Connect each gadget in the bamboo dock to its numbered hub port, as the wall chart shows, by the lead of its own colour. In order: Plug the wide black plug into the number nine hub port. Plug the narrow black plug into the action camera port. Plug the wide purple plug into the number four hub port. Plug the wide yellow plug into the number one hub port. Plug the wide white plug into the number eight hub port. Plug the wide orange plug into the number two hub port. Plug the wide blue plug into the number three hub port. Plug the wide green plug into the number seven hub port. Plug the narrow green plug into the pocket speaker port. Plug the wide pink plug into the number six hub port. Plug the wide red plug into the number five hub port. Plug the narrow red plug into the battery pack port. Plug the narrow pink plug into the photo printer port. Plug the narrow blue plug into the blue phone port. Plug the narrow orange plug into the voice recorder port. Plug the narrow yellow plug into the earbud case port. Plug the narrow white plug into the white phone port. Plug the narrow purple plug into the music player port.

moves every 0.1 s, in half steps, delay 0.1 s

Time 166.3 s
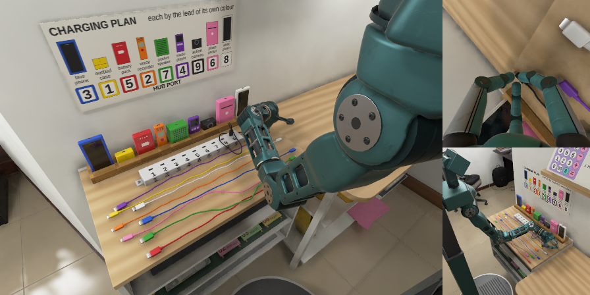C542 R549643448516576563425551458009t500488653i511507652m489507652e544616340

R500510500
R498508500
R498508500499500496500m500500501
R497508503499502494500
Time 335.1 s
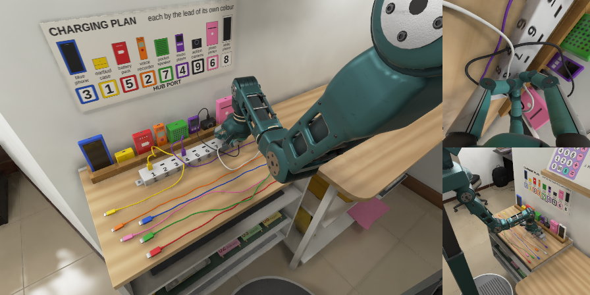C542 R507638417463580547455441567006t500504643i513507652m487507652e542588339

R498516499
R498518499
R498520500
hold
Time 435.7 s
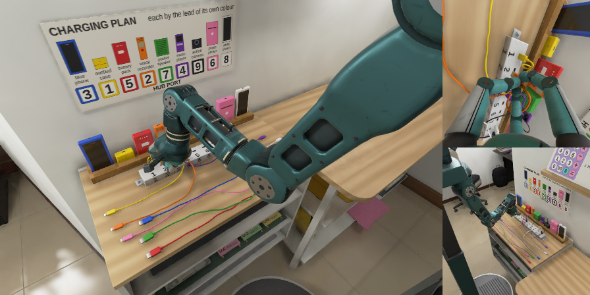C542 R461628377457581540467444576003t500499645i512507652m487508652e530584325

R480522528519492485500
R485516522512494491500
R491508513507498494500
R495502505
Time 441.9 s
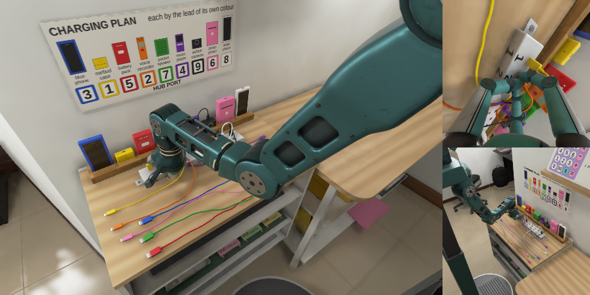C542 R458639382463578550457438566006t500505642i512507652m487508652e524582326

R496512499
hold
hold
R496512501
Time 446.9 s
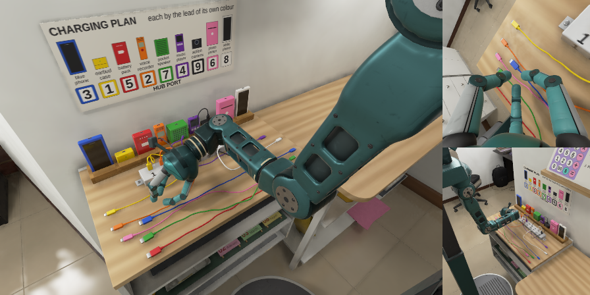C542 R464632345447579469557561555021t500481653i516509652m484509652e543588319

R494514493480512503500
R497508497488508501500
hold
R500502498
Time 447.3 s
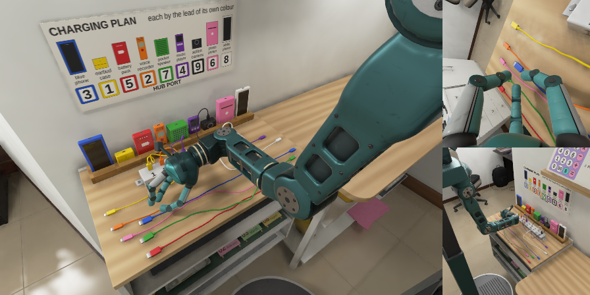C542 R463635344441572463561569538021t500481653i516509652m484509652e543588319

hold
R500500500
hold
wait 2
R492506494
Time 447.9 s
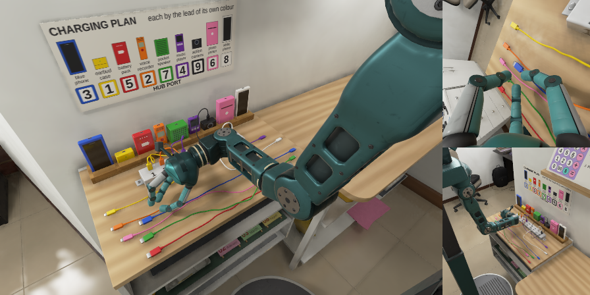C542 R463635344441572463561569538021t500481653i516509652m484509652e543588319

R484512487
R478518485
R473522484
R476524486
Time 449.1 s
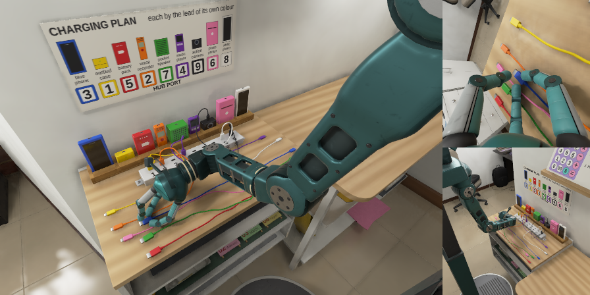C542 R456644338441572463561569538021t500481653i516509652m484509652e540588320

R503506497
R501506498
hold
hold
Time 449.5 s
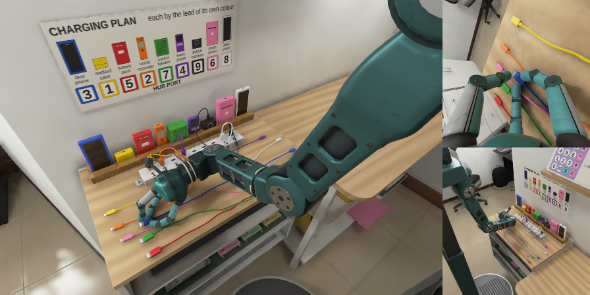C542 R456644337441572463560570539021t500481653i516509652m484509652e540587321

Rt500505500i497498500m504498500
R499504496t500504498i497498498m504498498
Rt500502500i499499500m501499500
R500504498t500501499i499499499m502499499
Rt500504499i495497498m506497498
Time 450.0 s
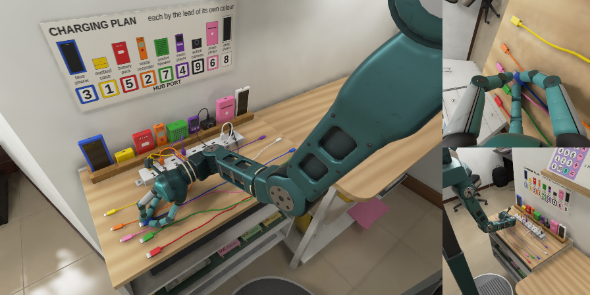C542 R456644337441572463560569539016t500485652i514508651m486508652e540587321

Rt500506497i492496497m509495496
hold
Rt500503499
hold
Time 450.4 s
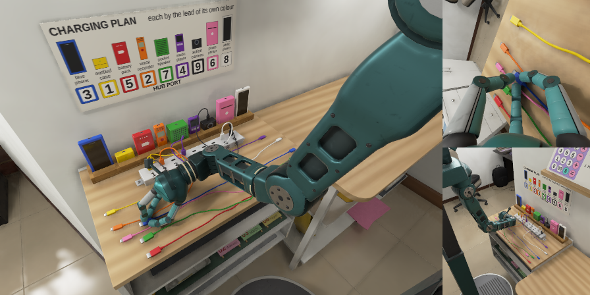C542 R456645337441572463560569539010t500490650i513508651m487507652e539587321

Rt500499501i495497498m505497497
Rt500499501m506497498
Rm506497497
Rt500501500i493496497m507496497
R500508498t500502499m508495496
R501512498
Ri493496497
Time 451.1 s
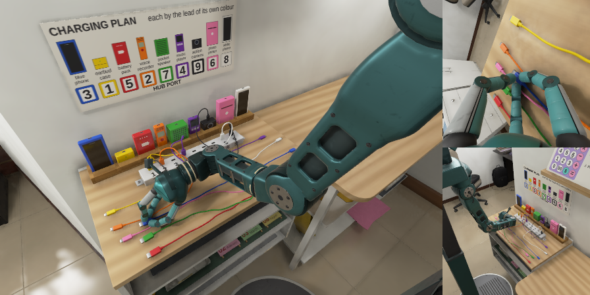C542 R456645337441572463560570539009t500491650i513507651m487507652e539587321

hold
hold
R500508498500502498500t500499501i494497498m507496497
R500504498500506498500t500494502i500500499m501499499
R498504499t500488502i505503501m495503500
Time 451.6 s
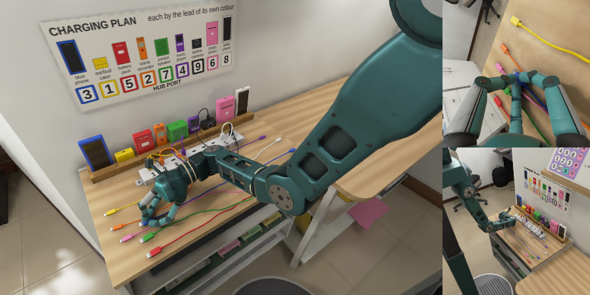C542 R456645337441572463560570539009t500491650i513507651m487507652e539587321

Rt500487502i507504501m493504500
R496502501i508505502m493504501
Ri509505503m493504502
R498500500i509505503m493504502
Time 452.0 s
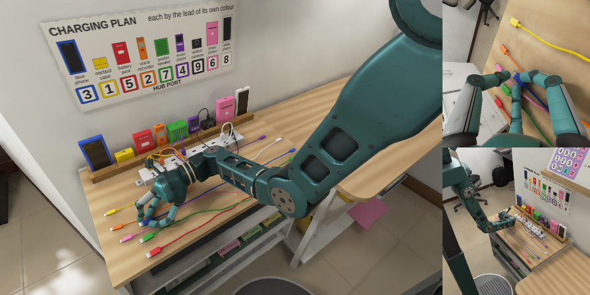C542 R455644337440572464561570537023t500477652i515509651m483510651e540588320

Ri509505503m493504502
R498498499501500498500i509505503
R498494499502500493500
R498496500503500495500i507504502
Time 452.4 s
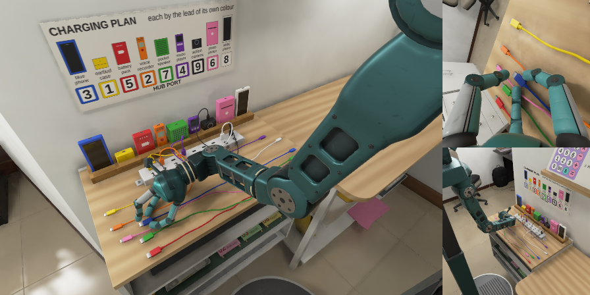C542 R455644337442573464562568538032t500477652i520512652m478513653e540588319

Rm501499500
R500500500i503502501m503498500
Ri502501501
hold
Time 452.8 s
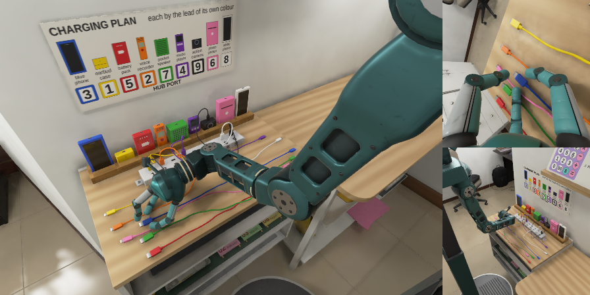C542 R455643337443574465563567539034t500477652i524514653m478513653e540588319

Rt500503500i497498500m503498500
R500500500501500498500i494497499m504498499
R502502500501500496500t500502499i496497498
R502502500501500496500t500503499i494496497m506497498
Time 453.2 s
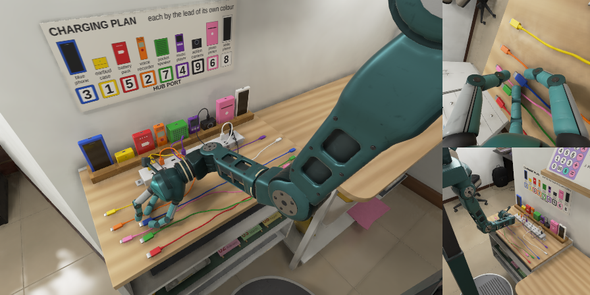C542 R455643337443575466564566539027t500479652i520512653m482511653e541588319

R502504500503500497500t500501500i498499499m501499500
R502506500t500503500i496498499m503498499
R500506500m502499499
R498504500t500499500i500500501m499501500
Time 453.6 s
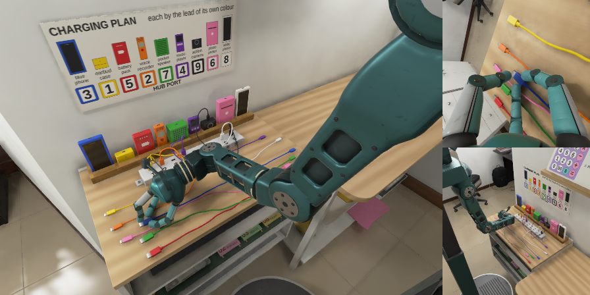C542 R455644337445576467565564540020t500482652i516509651m485509652e541588318

Rm498501501
Rt500498501m497502502
Rm498501501
Ri501501501m498501501
Rt500504500i498499501m503499501
R500502498500498500500t500506500i497498501
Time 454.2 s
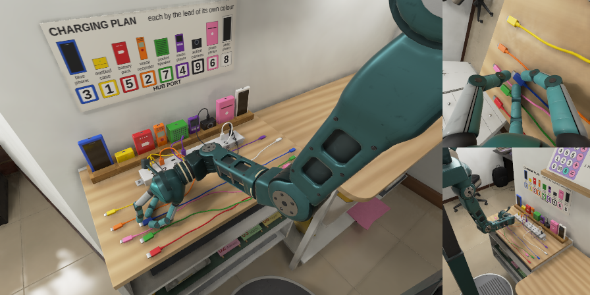C542 R455645337445576467565565540021t500480653i516509652m484509652e540588319

R498502499500496500500t500503500i498499500m501499500
R498502499500496498500t500502499i496498498m503498498
Rt500501500i498499500m502499500
Ri497498500
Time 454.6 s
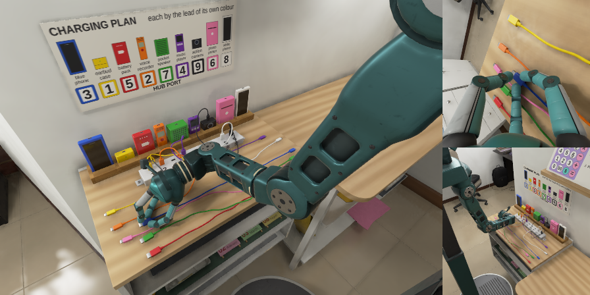C542 R455645337446577466565564541016t500485652i514508652m486508652e540588319

R500502500m503498500
hold
Ri497498499
Rm504498499
Ri496498499
Ri496498498m504498498
hold
R498498500i495497498m505497498
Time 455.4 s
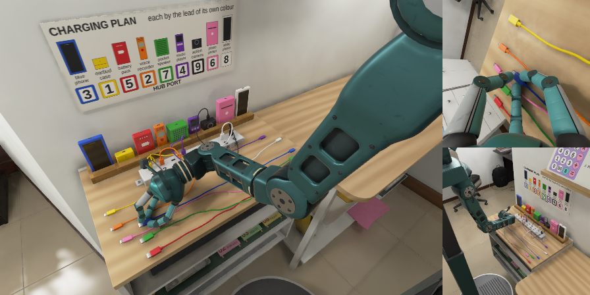C542 R455645337446577465565564541014t500486653i514508653m486508653e540588320

R500484500500500502500i495497498m505497498
R500464502503498505500
R500444508511496510500
R501434520519496516500i494497497m506497497
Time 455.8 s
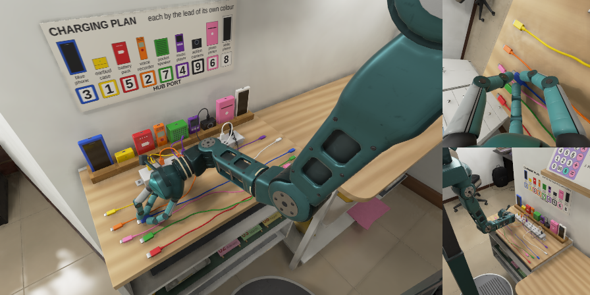C542 R455639338444576467563565543014t500486653i514508653m486508653e541588318

R502436541527496524500
R500446558533496531500i494496497
R499468568534494535500m506496497
R498494573534494535500i493496497
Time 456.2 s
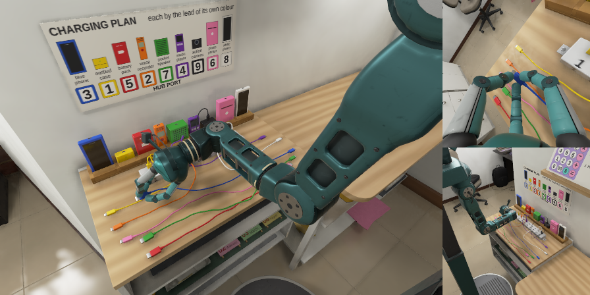C542 R455626348431570481548564559014t500486653i514508653m486508653e543589317

R497518571533496531500i493496496m507496496
R497532561530496529500
R495542547525496525500
R494542533519498518500i493496496
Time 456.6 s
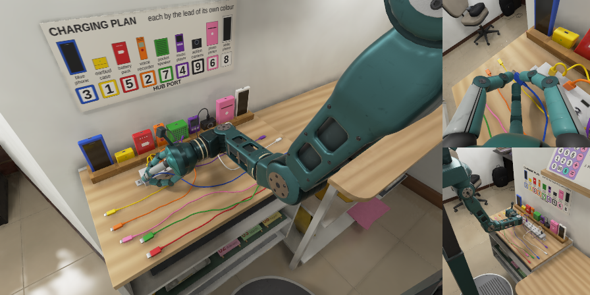C542 R454630362416554492531558575014t500486653i513508653m487508653e540586326

R497534519511500510500m507496496
R498526509505500505500i492496496
R495518505m508496496
R495510505
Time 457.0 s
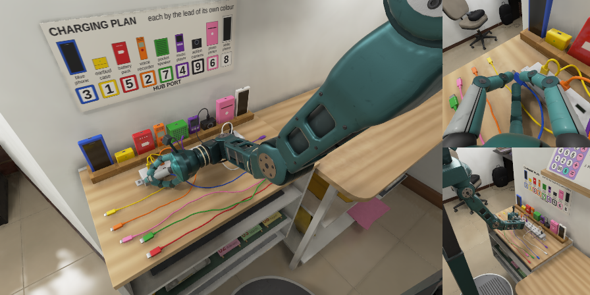C542 R453637366413548495526555579014t500486653i513508653m487508653e536583334

R497506505i492495496
R499504504
Rm508495496
Ri491495496
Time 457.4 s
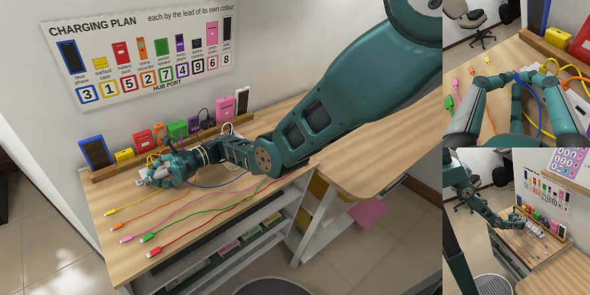C542 R452638367413549495526555579014t500486653i513508653m487508653e534581337

Rm509495496
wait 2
R498502500
R497504503
R495504505i490494496
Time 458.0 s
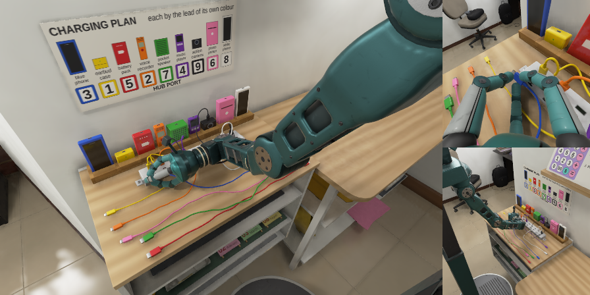C542 R452639367413549495526555579013t500486653i513508653m487508653e534581338

R496506507i490494495m510494495
R496506507
R496506507
hold
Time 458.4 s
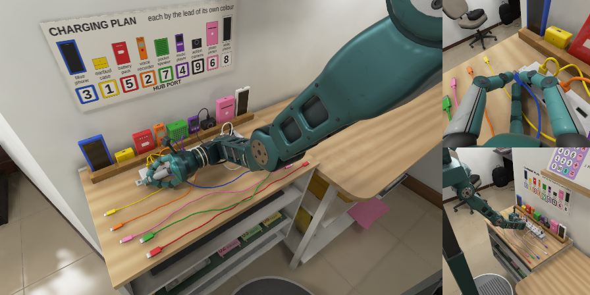C542 R452639368413548495526555579013t500486653i513507653m487508653e532579341

hold
hold
R496504507m512493494
R496506507
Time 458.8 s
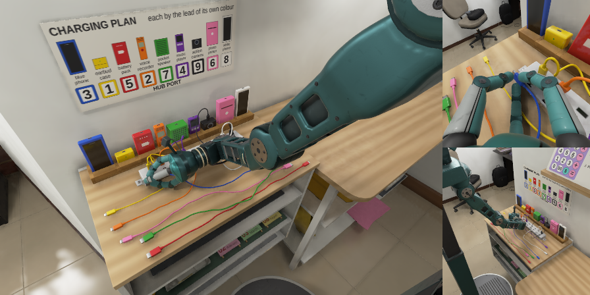C542 R452639368413548495526555579013t500486653i511506652m485508653e532579341

R496506509
R496506509i494496497m513492493
Rm514492493
R496502507i498499499
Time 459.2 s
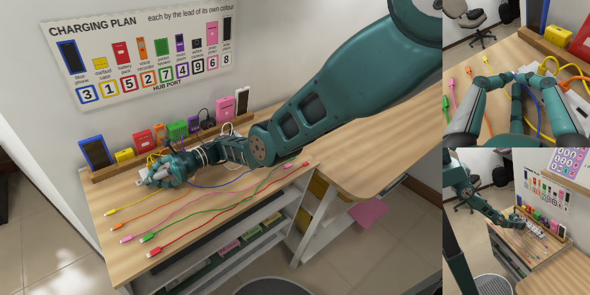C542 R452640368413549495526555579009t500486653i508504650m487508653e531578343

Ri499499500m513493493
Ri500500501
Ri501500501
Ri502501502
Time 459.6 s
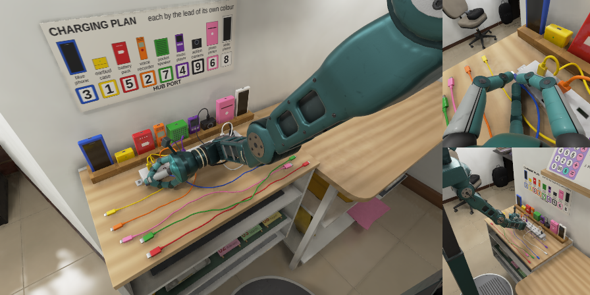C542 R452640368413549495526555579009t500486653i508504650m487508653e531578343

Rt500498500i505503502m511494493
R495502505505502503500t500493500i511506503m506496494
R493502504507502504500i512507503m505497493
R490500502i514508504m504498494
R490498502502500501500m502499496
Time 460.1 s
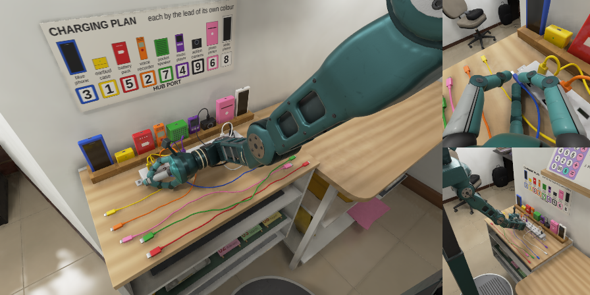C542 R451641368412548496526554580017t500480653i514508652m488507650e531578343

R490498501i502501500m500500499
R487498499i498499499m498501501
R485500500m497502502
R485502500m496503504
